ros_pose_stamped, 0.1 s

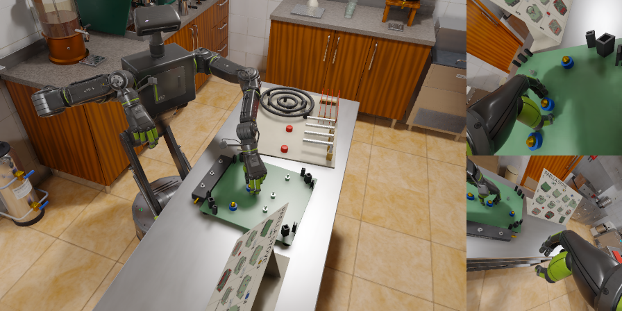R 440 -289 1165, 0 0 -100, 100 0 0, 28, tips 16 25 124, 24 69 125, 7 69 125, -10 41 66, -22 39 60. L 663 4 941, 0 1 -100, -95 32 1, 45, tips 15 -17 124, 24 -77 125, 6 -76 126, -10 -40 62, -22 -39 56. Base. Camera 1365 -688 1948, -58 49 -65, 63 78 3
right_pose: {position: {x: 0.4400, y: -0.2889, z: 1.1654}, orientation: {x: -0.709, y: -0.705, z: 0.000, w: 0.001}}
right_gripper: {position: 0.0281}
right_thumb: {thumb_x: 0.0158, thumb_y: 0.0254, thumb_z: 0.1238}
right_index: {index_x: 0.0236, index_y: 0.0685, index_z: 0.1250}
right_middle: {middle_x: 0.0065, middle_y: 0.0685, middle_z: 0.1251}
right_ring: {ring_x: -0.0100, ring_y: 0.0406, ring_z: 0.0662}
right_little: {little_x: -0.0215, little_y: 0.0389, little_z: 0.0596}
left_pose: {position: {x: 0.6635, y: 0.0042, z: 0.9407}, orientation: {x: -0.582, y: 0.813, z: 0.006, w: 0.002}}
left_gripper: {position: 0.0446}
left_thumb: {thumb_x: 0.0150, thumb_y: -0.0171, thumb_z: 0.1241}
left_index: {index_x: 0.0237, index_y: -0.0769, index_z: 0.1252}
left_middle: {middle_x: 0.0064, middle_y: -0.0764, middle_z: 0.1256}
left_ring: {ring_x: -0.0097, ring_y: -0.0403, ring_z: 0.0623}
left_little: {little_x: -0.0217, little_y: -0.0395, little_z: 0.0560}
base: {forward: 0.0000, left: 0.0000, turn_left: 0.000}

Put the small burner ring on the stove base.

right_pose: {position: {x: 0.4402, y: -0.2889, z: 1.1653}, orientation: {x: -0.709, y: -0.705, z: 0.000, w: 0.001}}
right_gripper: {position: 0.0279}
right_thumb: {thumb_x: 0.0160, thumb_y: 0.0249, thumb_z: 0.1237}
right_index: {index_x: 0.0237, index_y: 0.0690, index_z: 0.1250}
right_middle: {middle_x: 0.0063, middle_y: 0.0692, middle_z: 0.1251}
right_ring: {ring_x: -0.0100, ring_y: 0.0407, ring_z: 0.0660}
right_little: {little_x: -0.0213, little_y: 0.0389, little_z: 0.0597}
left_pose: {position: {x: 0.6637, y: 0.0031, z: 0.9405}, orientation: {x: -0.582, y: 0.813, z: 0.006, w: 0.003}}
left_gripper: {position: 0.0445}
left_thumb: {thumb_x: 0.0148, thumb_y: -0.0170, thumb_z: 0.1240}
left_index: {index_x: 0.0235, index_y: -0.0773, index_z: 0.1252}
left_ring: {ring_x: -0.0097, ring_y: -0.0403, ring_z: 0.0643}
left_little: {little_x: -0.0216, little_y: -0.0394, little_z: 0.0573}
base: {forward: -0.0001, left: 0.0000, turn_left: 0.000}
